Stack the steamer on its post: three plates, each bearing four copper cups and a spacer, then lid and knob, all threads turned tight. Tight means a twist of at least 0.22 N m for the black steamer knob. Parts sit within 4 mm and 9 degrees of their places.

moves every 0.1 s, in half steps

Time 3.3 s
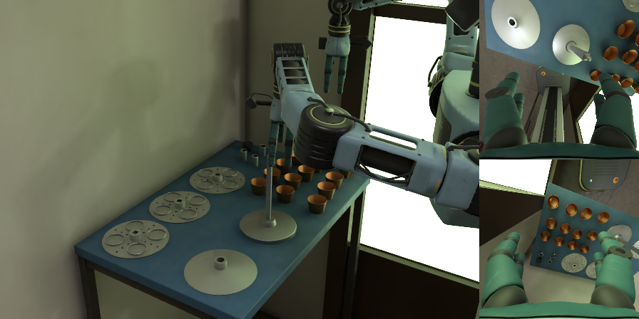C526 R569626633500600500477500403112t519434631i519566631m481566631r481434631e640554608 L528639548500600500522500597112t519566631i519434631m481434631r481566631e538597473

R501498496 L501498496
B502504500
B506514502
L499500496 B511528503
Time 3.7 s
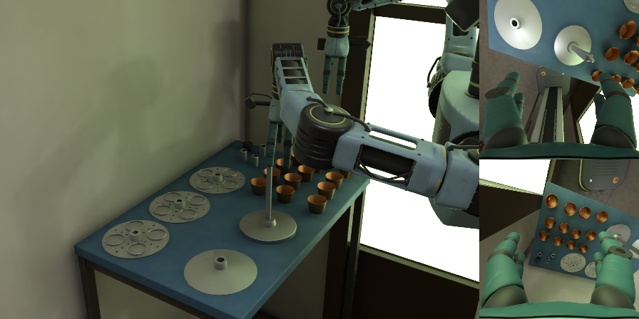C526 R567626631499600499478499403112t519434631i519566631m481566631r481434631e638554606 L526639546500600500522500597112t519566631i519434631m481434631r481566631e537597471

B516541505
B520551505
R498496491 B523557506
B523558506
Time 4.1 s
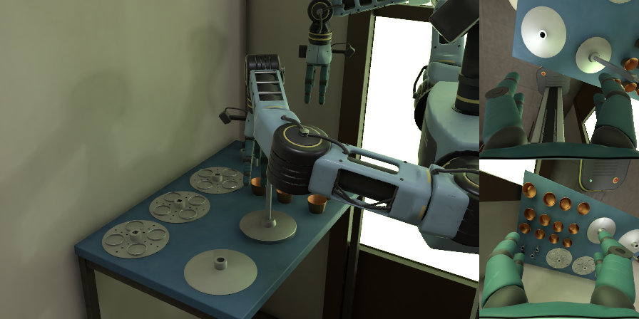C526 R551625609500600500479500402112t519434631i519566631m481566631r481434631e625554588 L511639523500600500521500598112t519566631i519434631m481434631r481566631e526597451

B522555506
B519547505
B515537504
L506498502 B509524503
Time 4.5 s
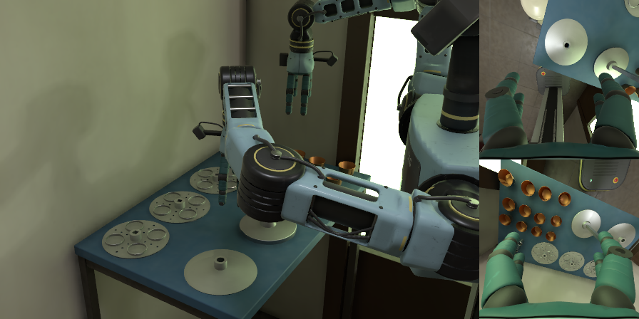C526 R539625592500600500480500402112t519434631i519566631m481566631r481434631e612554571 L500639505501600500519499598112t519566631i519434631m481434631r481566631e515597433

hold
hold
hold
hold
